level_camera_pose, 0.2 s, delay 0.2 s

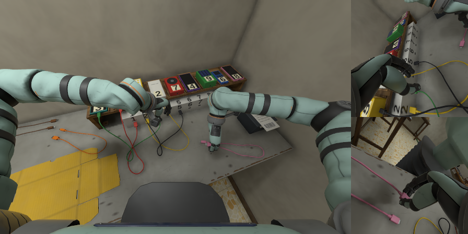R 154 477 198, 0 100 0, -19 0 -98, 12, tips 13 25 104, 20 50 105, 7 49 105. L -49 386 286, 0 100 -1, -57 -1 -82, 26, tips 13 -21 105, 20 -59 105, 5 -59 105. Base. Head 0 48. Camera 534, 0 81 59, 100 0 0
R539619299500600500481500402012t500500500i500500500m500500500 L488596321500600499443499418026t500500500i500500500m500500500 B500500500 E500500

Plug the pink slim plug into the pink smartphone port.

R551613306500600500456500410000t502522492i499492497m498489495 L509599315500600500468500405026
